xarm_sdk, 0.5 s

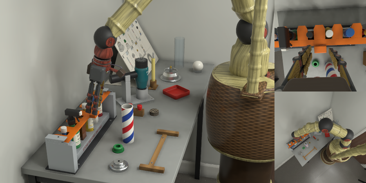R 498 492 165, 20 4 -98, 18 -98 0, 55. Camera -294 1675 874, 42 -81 -42, -89 -45 -2
arm.set_servo_cartesian([498.0, 492.4, 164.8, -179.8, -11.5, 10.2])
arm.set_gripper_position(356)

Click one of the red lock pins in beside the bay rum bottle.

arm.set_servo_cartesian([492.1, 420.6, 191.8, -180.0, -8.8, 10.2])
arm.set_gripper_position(285)
